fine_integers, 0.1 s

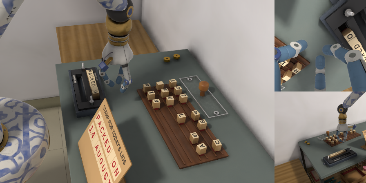R 452 196 889, -3 4 -100, -36 93 5, 25, tips 0 -34 147, 12 6 146, -11 7 146. Base. Camera 270 -631 1499, 23 76 -61, 96 -27 3
45186,19643,88882,5664,-30618,-648,2461,0,-3408,14660,1202,632,14640,-1145,669,14633,0,0,0

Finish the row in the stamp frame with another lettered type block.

47211,18692,88857,397,-31210,-575,2547,0,-3400,14662,1218,630,14637,-1138,691,14623,-5,15,1
